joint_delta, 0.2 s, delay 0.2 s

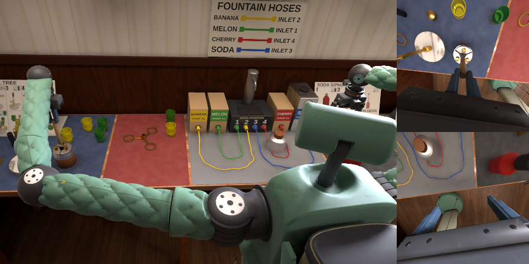R joints -4 119 16 132 119 -79 44, 510 -387 338, 0 0 -100, 0 -100 0, 110. L joints 94 76 -80 70 -94 103 -17, 724 851 266, 0 0 -100, -19 -98 0, 16. Torso joints 664. Base. Camera -377 442 1020, 77 -17 -61, -17 -98 5

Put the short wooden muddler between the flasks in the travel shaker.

L484503498503503483501484 B500500500
